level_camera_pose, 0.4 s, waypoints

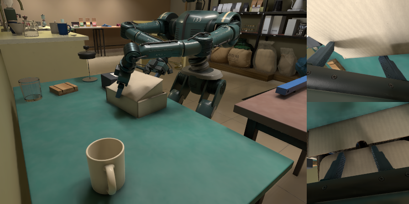R -28 303 939, -52 70 -49, 68 0 -73, 60. L -149 302 857, -32 83 45, -9 44 -89, 101. Base. Camera 397, 1 40 92, 100 -2 0
R493576485448570451568500427060 L463575464468583545491544411101 B500500500

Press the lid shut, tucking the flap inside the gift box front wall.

R493576485447570451568500427060 L463578465469584545493545411100
